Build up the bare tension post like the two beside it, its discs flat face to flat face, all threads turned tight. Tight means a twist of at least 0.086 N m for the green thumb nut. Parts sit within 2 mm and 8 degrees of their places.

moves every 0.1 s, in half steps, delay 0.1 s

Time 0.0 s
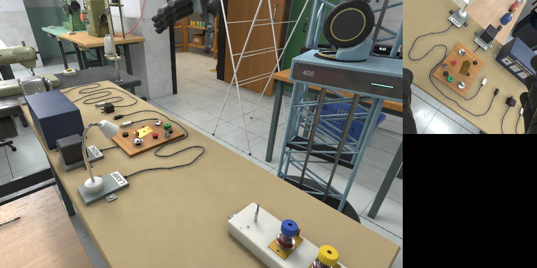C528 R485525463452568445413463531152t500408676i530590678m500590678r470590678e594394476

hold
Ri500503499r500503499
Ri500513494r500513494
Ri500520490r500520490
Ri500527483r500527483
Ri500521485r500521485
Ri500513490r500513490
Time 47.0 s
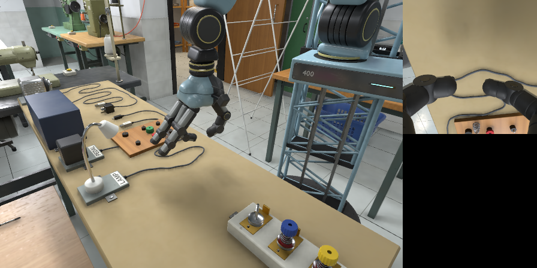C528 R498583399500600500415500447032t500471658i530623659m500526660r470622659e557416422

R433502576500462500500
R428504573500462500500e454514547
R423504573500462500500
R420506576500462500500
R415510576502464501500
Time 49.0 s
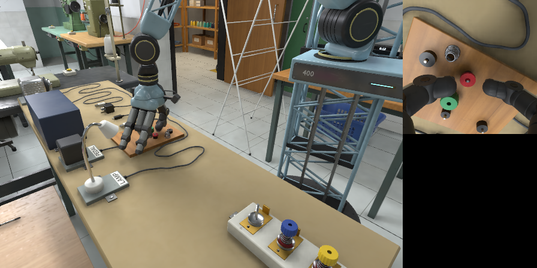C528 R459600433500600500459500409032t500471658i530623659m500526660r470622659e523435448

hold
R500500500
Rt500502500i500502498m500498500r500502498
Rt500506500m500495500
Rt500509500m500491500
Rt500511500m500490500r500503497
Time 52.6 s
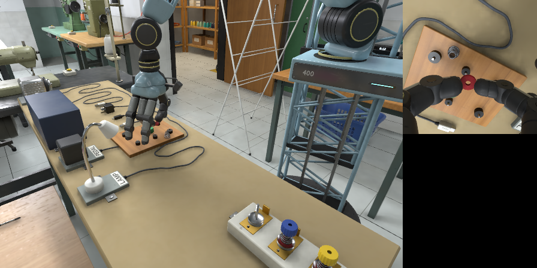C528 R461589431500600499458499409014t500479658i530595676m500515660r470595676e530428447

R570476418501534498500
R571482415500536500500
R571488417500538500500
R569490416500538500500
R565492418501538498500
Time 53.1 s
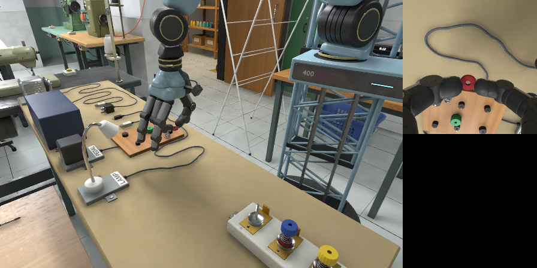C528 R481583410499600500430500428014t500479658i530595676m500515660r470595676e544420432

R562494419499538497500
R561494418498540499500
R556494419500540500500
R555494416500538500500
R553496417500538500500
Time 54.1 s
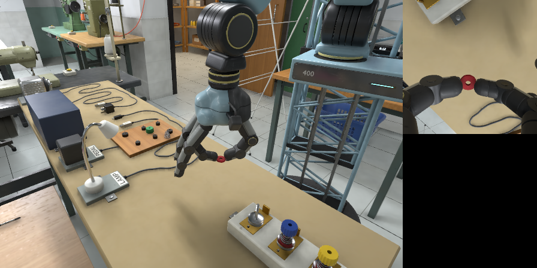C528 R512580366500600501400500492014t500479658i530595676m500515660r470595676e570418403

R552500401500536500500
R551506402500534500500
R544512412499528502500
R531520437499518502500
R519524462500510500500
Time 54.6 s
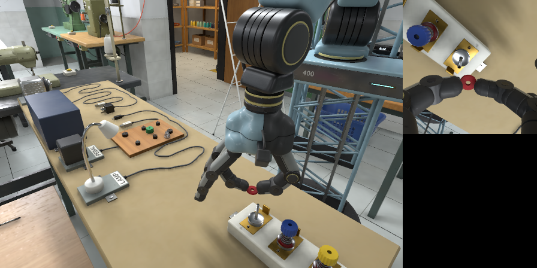C528 R524581343500600500402500520014t500479658i530595676m500515660r470595676e583423389

R508520484498504499500
R504512497
R502506505
R500504504
R499502502500500500500
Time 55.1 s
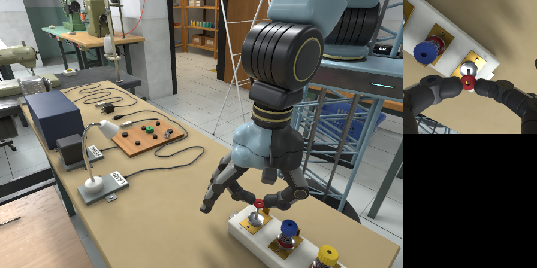C528 R527586339500600500403500525014t500479658i530595676m500515660r470595676e584427385

R499500502
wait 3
R501502503
R500506504
R501508507
R500506504
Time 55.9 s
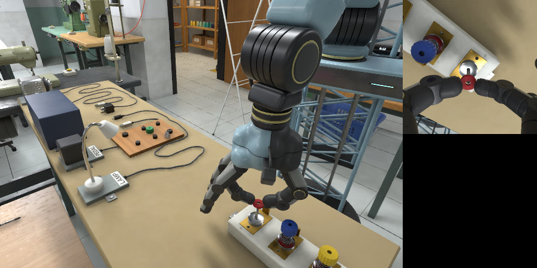C528 R527587340500600500403500525014t500479658i530595676m500515660r470595676e583427385

R501506503
R500506500
R500508500
R500508500
hold
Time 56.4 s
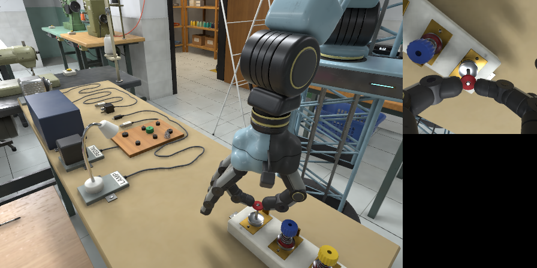C528 R527588340500600500403500525014t500479658i530595676m500515660r470595676e582428384

hold
hold
R500510500
R500522500
R500532500
R500530500
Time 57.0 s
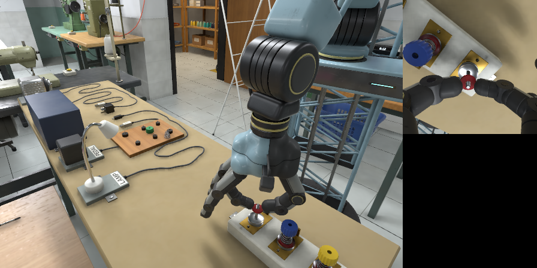C528 R527591340500600500403500525014t500479658i530595676m500515660r470595676e581429383

R500524500
R500516500t500504498m500493497
Rt500501499m500498499
R500502500t500499500m500501500
hold
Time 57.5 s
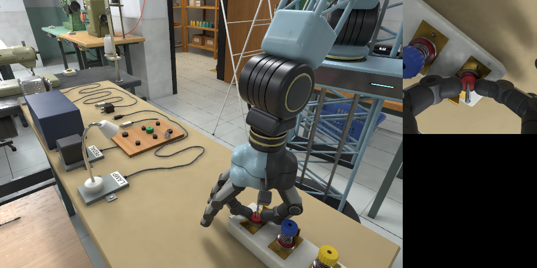C528 R527597340500600500403500525014t500478658i530595676m500515660r470595676e579433381

Rt500499500m500502500
Rt500498500i500504498m500503500r500504498
Rt500495500m500505500
Rt500494500i500514493m500507500r500514493
Rt500494501i500517490r500519489
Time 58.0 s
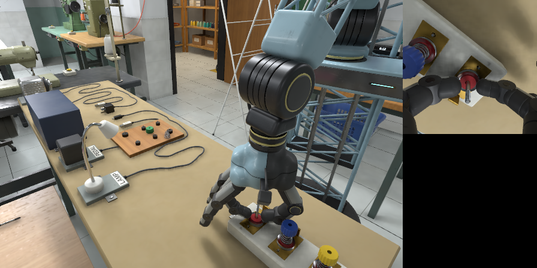C528 R527597340500600500403500525019t500476658i530598675m500519660r470597675e579433381

Ri500516490r500516490
Rt500497500i500512491r500512491
Rt500501500i500510492r500510492
Ri500505496
Rt500502500i500505496r500504496
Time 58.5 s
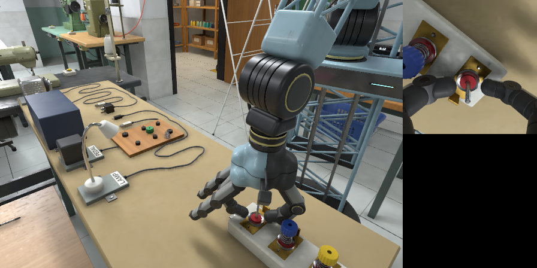C528 R527597340500600500403500525030t500471658i530619662m500524660r470620661e579433381

Ri500503497r500502498
Ri500502498r500502498
Ri500503497r500503497
R500498500r500504496
R500486500i500504496
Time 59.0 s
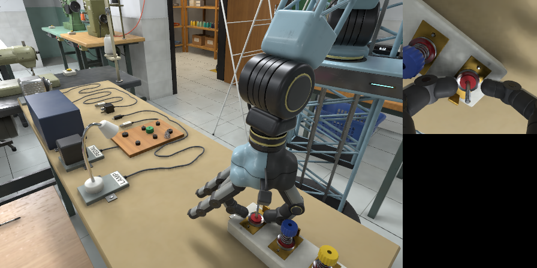C528 R527597340500600500403500525028t500473658i530622660m500524660r470621660e579433381

R499470502r500503497
R499450502i500504496
R496436504i500503497
R487428518r500503497e526462533
R476432535e516462539
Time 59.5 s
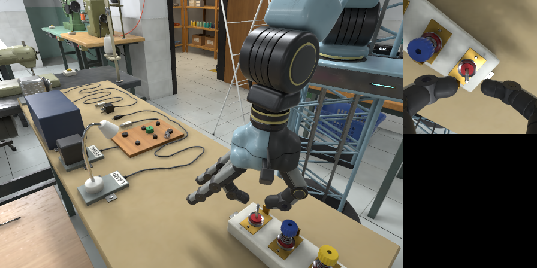C528 R526585341500600500403500525028t500473658i530621660m500524660r470620661e582427385

R470448543
R471466541i500503497r500503497
R481486524
R494496508r500503497
Ri500503497r500503497
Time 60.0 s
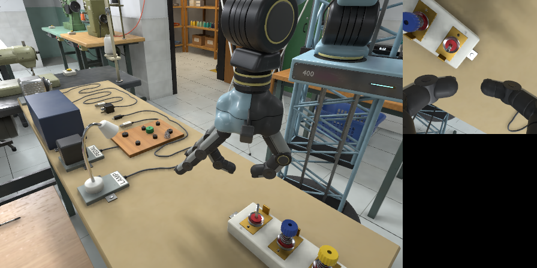C528 R520575349500600500403500525028t500473658i530620661m500524660r470618663e583420394

Rr500503497
Ri500505496r500506495
Rt500493507m500508507
Rt500474519m500528518r500505495
Rt500450520m500551519r500505496
Rt500446510i500503497m500554509r500505496
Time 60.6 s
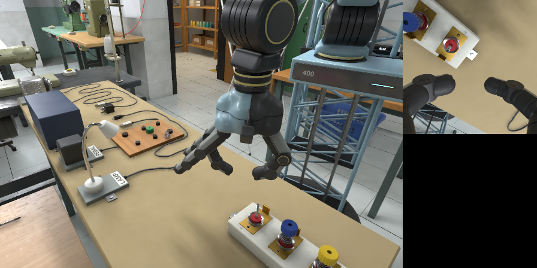C528 R520575349500600500403500525047t500464667i530622659m500535670r470620661e583420393

Rt500463501m500536500r500505496
Rt500479496m500517497r500503497
Ri500503497
Rt500495498r500502498
R498500504t500499499i500503497m500499500r500503497
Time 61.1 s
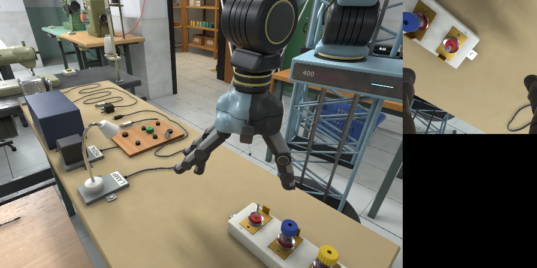C528 R520575349500600500403500525152t500410677i530622659m500590678r470622659e583420393

R489500517499502497500t500504500m500495500r500503497
R479502537496502496500t500508500i500503497m500492500
R466502559491504491500t500510500m500491500e458490535
R457502577487504489500t500510499m500490499e447490548
R450504591485506490500t500509499m500490499e444492550
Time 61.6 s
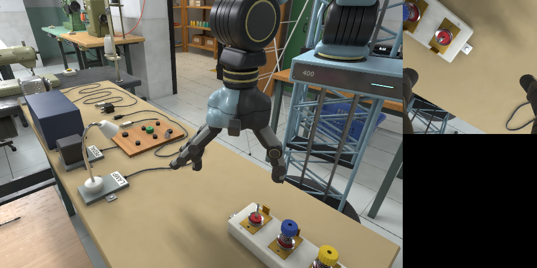C528 R516576356503600497403504526142t500416677i530621660m500581679r470621660e578419397

R447506601480508490500t500507499m500490499e448496546
R446506605477510493500t500506500m500490500e454498539
R446506605477510497500t500506500m500490500e455502536
R446506605476512504500t500507500m500489500e458504530
R446506605476514508500t500508500m500489500e460508527
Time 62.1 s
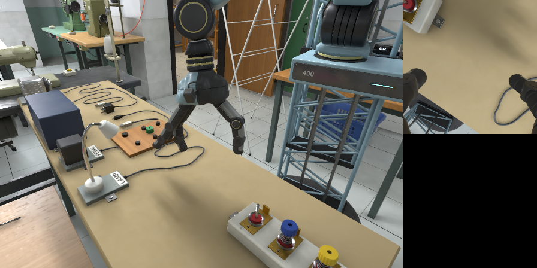C528 R502577381510597479406516531114t500428676i530621660m500565678r470621660e565418409

R446506605479514512500t500508500m500489500e457504541
R446506605480516517500t500509500m500489500e454498562
R448506604484518519500t500509500m500488500e455496572
R449506602487518522500t500509500m500488500e459498569
R450510600493518523500t500509500m500488500e462502559
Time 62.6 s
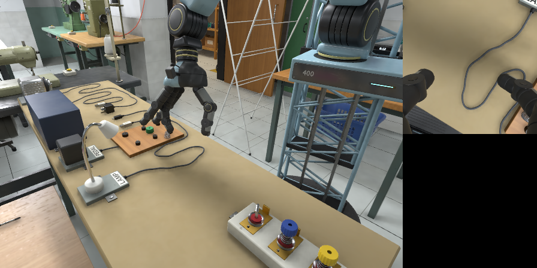C528 R487579407495592461410513541086t500439676i530621660m500548678r470621660e553419421

R450514600497518523500t500509500m500489500e463508548
R451520594500516522500t500509500m500489500e460516536
R458528584502514519500t500510500m500489500
R471534559503510513500t500511500m500490500
R484534532t500512500m500495500
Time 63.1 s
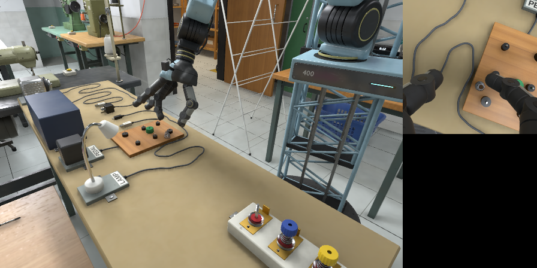C528 R473583432472587459415497553056t500452676i530621660m500530678r470621660e542422433

R492524512t500512500m500496500
Rt500512499m500498500
Rt500512499
Rt500502499i500503497m500496499r500503497
Rt500501500i500504497m500500501r500504497
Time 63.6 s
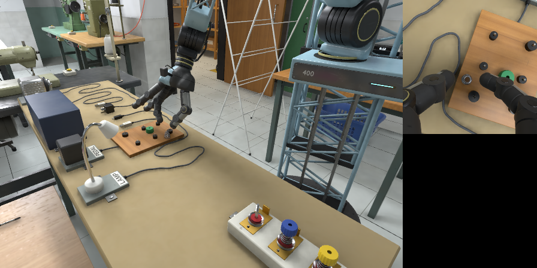C528 R470588437469586461417495555034t500467676i530621660m500524678r470621660e537426433

Rt500502500m500501500
R502512501t500504500
R502528501t500504500
R500540500t500501500i500499500m500496499r500499500
R500540500i500500499m500500501r500500499
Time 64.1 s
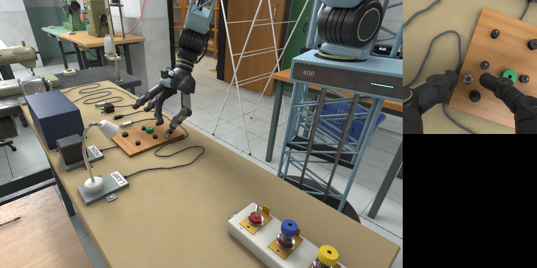C528 R471591437469587461417495555028t500472675i530624657m500524678r470624657e535428433

R500534500i500501499m500499500r500501499
R500526500t500504500i500499501m500496499r500499501
R500514500t500502500i500501500m500501500r500501500
hold
hold
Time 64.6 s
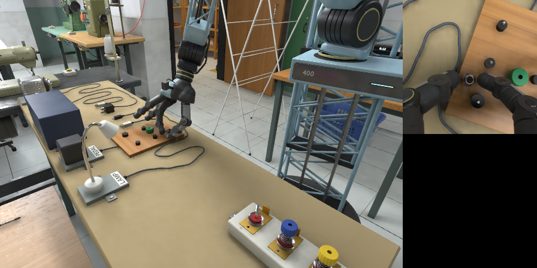C528 R471599437469587461416495555023t500474675i530624657m500521677r470624657e529434431

Rm500499500
Rt500504500m500495500
Rt500507500
Rt500509500m500495500
Rt500504500m500495500
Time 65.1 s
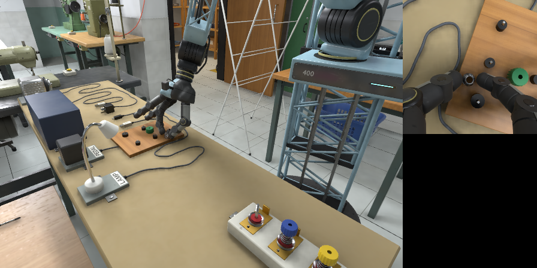C528 R471599437469587461417495555017t500479675i530625657m500519678r470625657e529434431

Rt500504500m500495500
Rt500501500i500499501m500497499r500499501
Rt500504498i500496503m500493497r500496503
Rt500507497i500492507m500489495r500492507
R501498498i500493506m500490496r500493506
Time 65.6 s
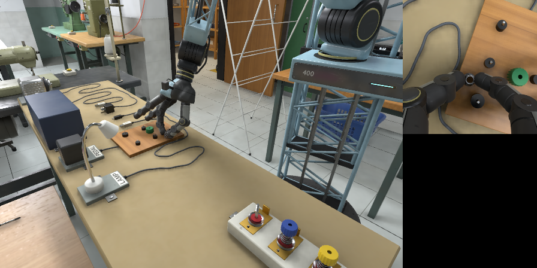C528 R471599437469587461417495555011t500482676i530622659m500516678r470622659e529434431

R501494498t500507497i500492506m500489496r500492506
R500490500i500492506r500492506
R499488502i500492506r500492505
R500482500t500507498i500492505r500492505
R500476500i500495503r500492505
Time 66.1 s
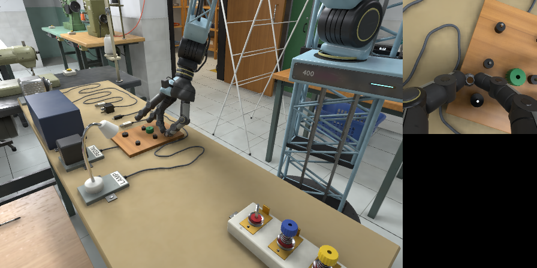C528 R471597437469587461417495555010t500482675i530610669m500515678r470609669e530433431

R500470500r500492505
R502470501i500496502
R501478498
Ri500495503
Ri500495502
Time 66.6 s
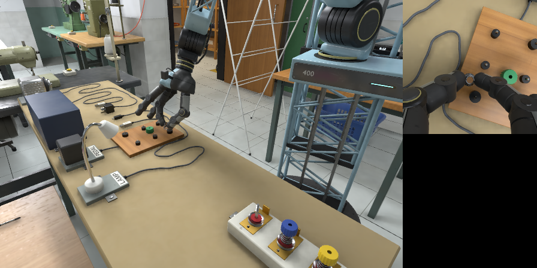C528 R471590436469586461417495555010t500482675i530603673m500515678r470601674e535427433

R500500500
R502498501
R507486490i500496502
R513470478500498500500
R527460451502494501500
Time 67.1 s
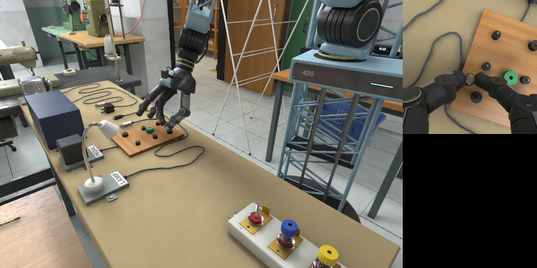C528 R471589436469587461417495555010t500482675i530598675m500515678r470600674e536426433

R541462427502492501500
R552470410500488500500
R554478404500486500500
R554484404500486500500
R556488401498484499500
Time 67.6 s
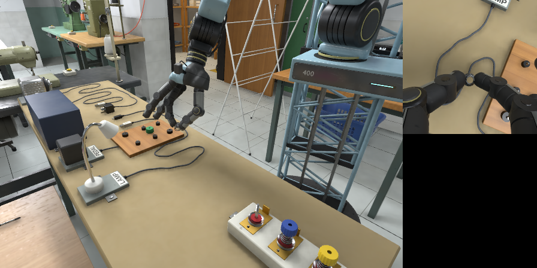C528 R484580415472587459412494547010t500483675i530595676m500515678r470600674e550417429

R556488401499484497500
R554490400498484499500
R556490401500482500500
R558490402500482500500
R555490402500482500500
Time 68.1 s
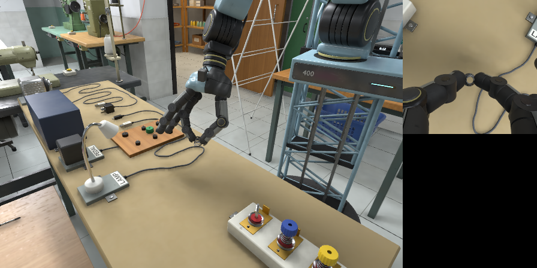C528 R499577389479587455406494533010t500483675i530595676m500515678r470600674e561413423

R556490401498484499500
R556492401498484499500
R556492401498484499500
R556492401500484500500
R556496401500484500500
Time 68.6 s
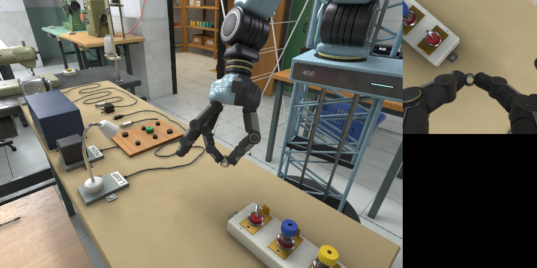C528 R513575366485587452402495520010t500483675i530595676m500515678r470600674e570411416

R553502406500488500500
R548508412498490499500
R536518437498492499500
R521524463
R507520486
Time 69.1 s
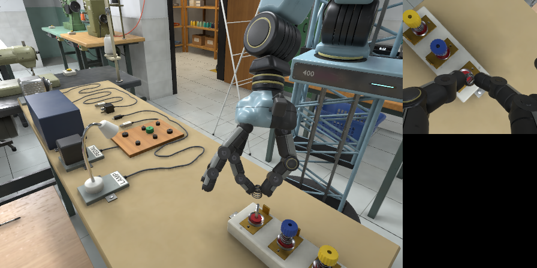C528 R527578342491587451401495509010t500483675i530595677m500515678r470600674e575414408

hold
hold
hold
R498510504
R498522504
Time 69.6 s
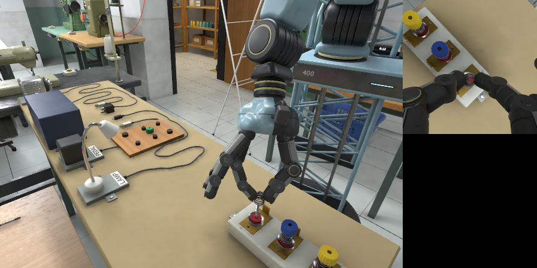C528 R528579341491586451401495509010t500483675i530595677m500515678r470600674e575415405

R498530504
R499532502
R502530501
R502530501
R500522500
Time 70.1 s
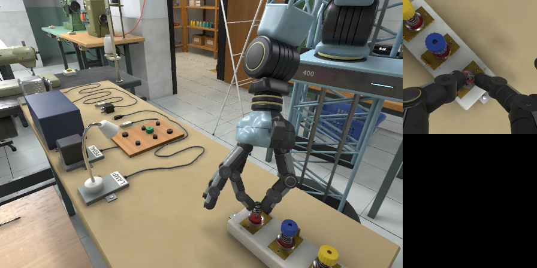C528 R528587341491586451401495509010t500483675i530595677m500515678r470600674e573420399

R500516500t500505498m500492497
Rt500502499m500497499
Rt500499500m500501500
hold
Rt500499500m500501500
Rt500499500
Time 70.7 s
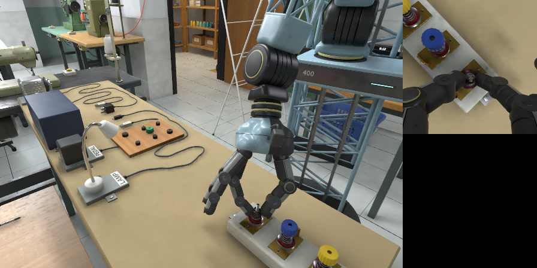C528 R528590342491586451401495509013t500481676i530595677m500517678r470600674e572423396

Rt500497500m500503500
Rt500493500i500510495m500506500r500508495
Ri500517491m500506500r500514491
Ri500519489r500514491
Ri500515490m500502500r500514490
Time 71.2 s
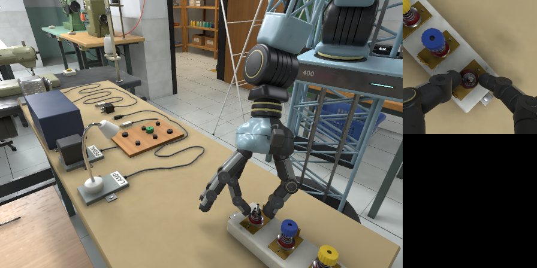C528 R528590341491586451401495509023t500476676i530604672m500522678r470607670e572423396

Ri500511492r500511491
Rt500499500i500508493r500508493
Ri500506495
Ri500505496r500505496
hold
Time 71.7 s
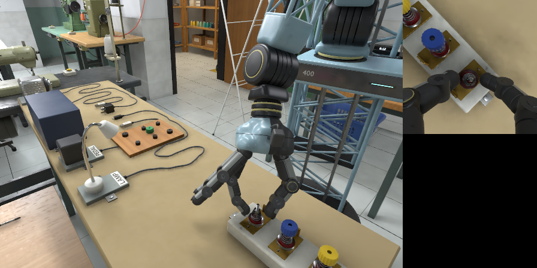C528 R528590341491586451401495509027t500473676i530621661m500524678r470621660e572423396

Rr500503497
R499496502
R496484507
R494468517502498501500t500498500m500502500
R484464546504494500500t500495500m500505500
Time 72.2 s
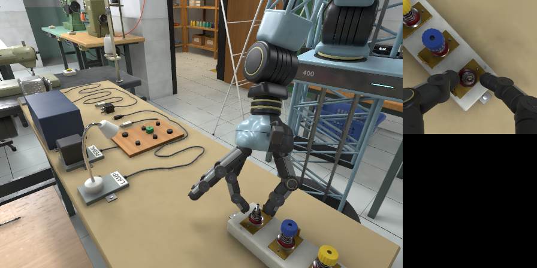C528 R527588342491587451401495509028t500473676i530624657m500524678r470624657e572422397

R474470574507488499500m500505500
R464480594510484498500
R461486601513480497500
R458492602513478497500e480494530
R456496601514478498500
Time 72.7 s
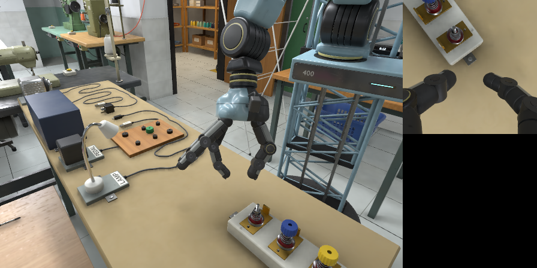C528 R519582363497590457400495496037t500469676i530624657m500529678r470625657e568415411

R455498600516478499500
R450498600516476499500
R447500598515474501500
R444500595515474501500
R440500593517474502500e474518494
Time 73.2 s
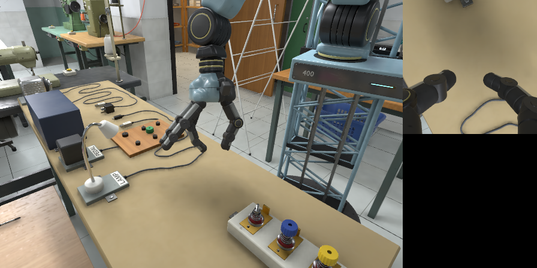C528 R508581387504594467403496476038t500468676i530624657m500529678r470625657e562416415

R437500591518474504500e474520489
R435500586518474504500e470520492
R433500585515474505500e466522496
R428500582515476505500
R425500579514476507500
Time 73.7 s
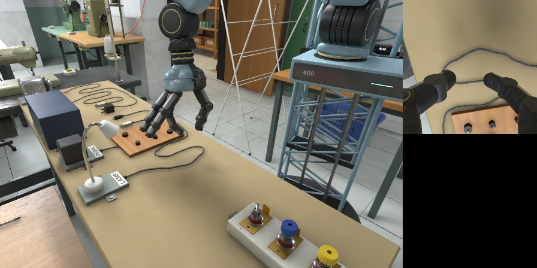C528 R489581413507598483413498451038t500468676i530624657m500529678r470625657e554420415

R421500577514476507500
R421504577513476506500
R419506573512478508500e457532505
R420508572512480508500e456534507
R422514566510482507500e454536511
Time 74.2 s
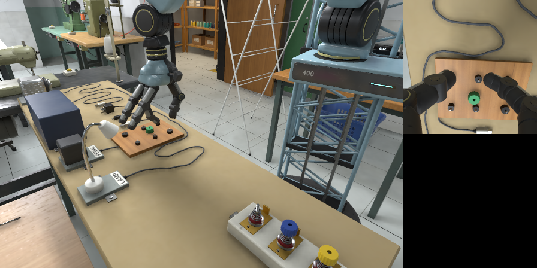C528 R467582433504600495425500433038t500468676i530624657m500529678r470625657e543428417

R430522559507484508500e453536514
R449532544
R472532524503496504500
R489522508
hold
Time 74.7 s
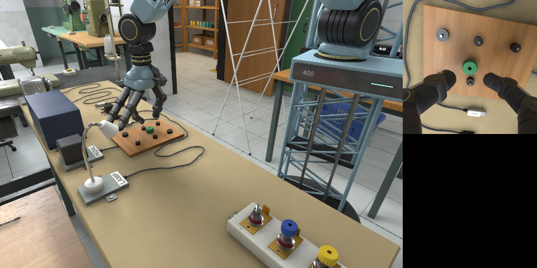C528 R453589444500600500432500426038t500468676i530624657m500529678r470625657e531437420

R500500500
hold
R500502500
R500514500
R500528500
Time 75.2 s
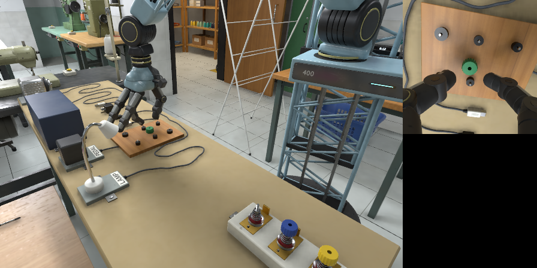C528 R453590444500600500432500427038t500468676i530624657m500529678r470625657e531438420

R500538500
R500538500
R500530500
R500520500
R500510500
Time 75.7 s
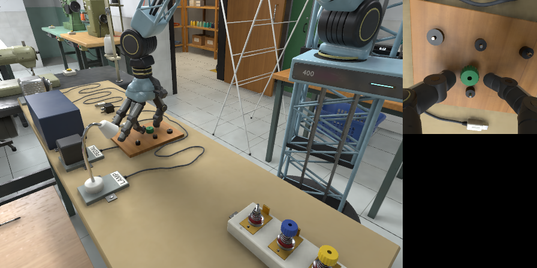C528 R453598444500600500432500427038t500468676i530624657m500529678r470625657e526442420

hold
hold
Rt500502500m500498500
Rt500505500m500495500
Rm500495500
Rt500505500m500495500
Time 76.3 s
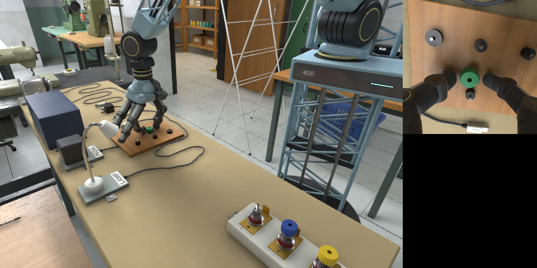C528 R453599444500600500432500427034t500470676i530624657m500527678r470625657e526443420

Rt500505500m500495500
Rt500504499i500499501m500494498r500499501
Rt500508497i500496504m500486495r500493506
Rt500513495i500493506m500479492
Rt500513495i500491508r500492506
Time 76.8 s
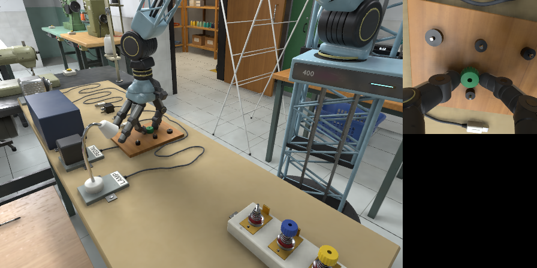C528 R453599444500600500432500427024t500475676i530624658m500522678r470624657e526443420

R500498500t500514495i500491507m500479492r500492506
R500494500i500493505r500492506
R500490500i500495504r500492505
R501486498i500495503r500492505
R501480498i500497502r500492505
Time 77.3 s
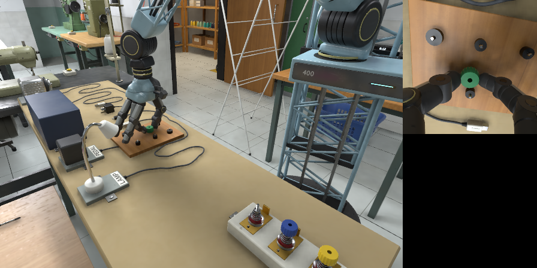C528 R453598444500600500432500427022t500476675i530611668m500521677r470610668e526442420

R500474500r500492505
R501470503r500492504
R501470503
R500480500
Rr500497501
